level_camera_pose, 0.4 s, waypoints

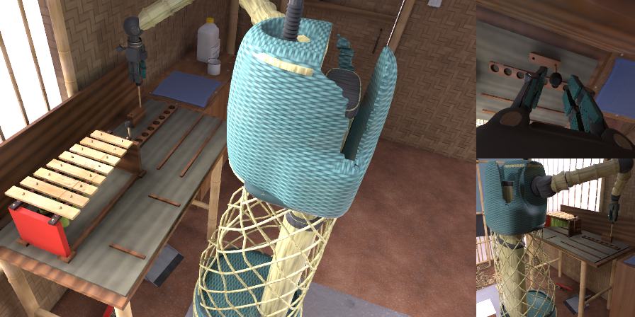R -385 837 1551, 0 100 0, 33 -1 94, 40. Base. Camera 1084, 6 64 77, 99 -10 0
R404709638500600500533499594040 B500500500

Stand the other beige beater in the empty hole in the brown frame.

R404717638
